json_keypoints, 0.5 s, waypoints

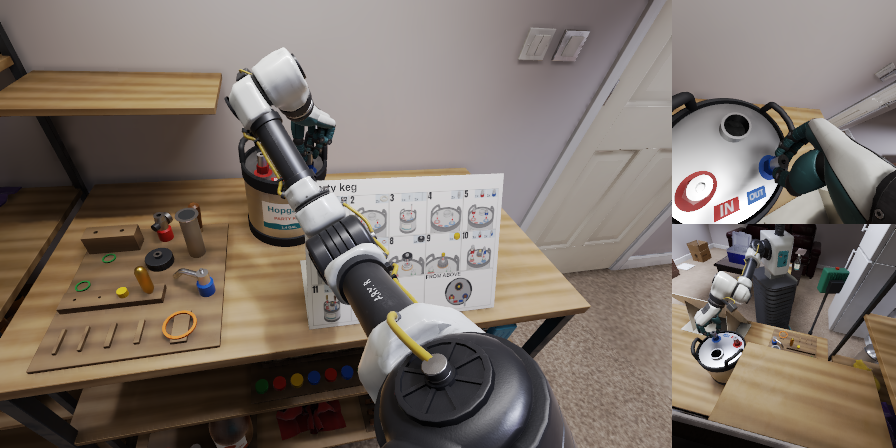R 488 -612 234, -1 0 -100, 6 -100 0, 14, tips 15 32 124, 23 61 125, 6 60 125, -10 43 56, -22 42 51. Base. Head -56 38. Camera 83 -78 609, 38 -65 -65, -83 -56 7
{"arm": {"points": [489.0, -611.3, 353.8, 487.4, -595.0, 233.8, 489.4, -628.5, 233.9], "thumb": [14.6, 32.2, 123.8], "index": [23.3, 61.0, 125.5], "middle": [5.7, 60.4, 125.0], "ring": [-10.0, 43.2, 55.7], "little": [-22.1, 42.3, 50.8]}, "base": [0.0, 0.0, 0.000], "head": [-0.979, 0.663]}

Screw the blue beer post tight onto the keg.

{"arm": {"points": [488.8, -610.6, 354.2, 470.7, -600.0, 234.2, 504.9, -623.2, 234.1], "thumb": [14.3, 28.5, 124.0], "index": [23.6, 65.0, 125.4], "middle": [5.6, 64.6, 125.1], "ring": [-10.2, 43.4, 55.6], "little": [-21.7, 42.3, 50.7]}}
